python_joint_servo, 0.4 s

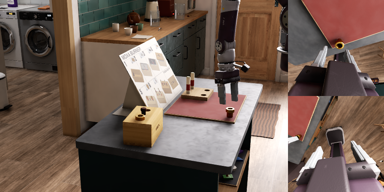R joints -23 10 23 117 0 30 24, 344 -67 1139, 0 0 -100, 0 -100 0, 94. L joints 11 41 34 99 -2 15 1, 346 246 947, -17 -2 -99, 17 -99 -1, 57. Torso joints 886. Base. Camera -934 1178 1495, 87 -38 -32, -40 -92 -1
right.servo_j([-0.408, 0.177, 0.393, 2.051, -0.003, 0.522, 0.411])
right.gripper.move(0.094)
left.servo_j([0.190, 0.721, 0.600, 1.726, -0.040, 0.263, 0.018])
left.gripper.move(0.057)
torso.move(0.886)
base.move(0.000, 0.000, 0.000)

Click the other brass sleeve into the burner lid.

right.servo_j([-0.407, 0.176, 0.394, 2.052, 0.000, 0.521, 0.407])
left.servo_j([0.153, 0.771, 0.607, 1.690, 0.020, 0.242, -0.005])
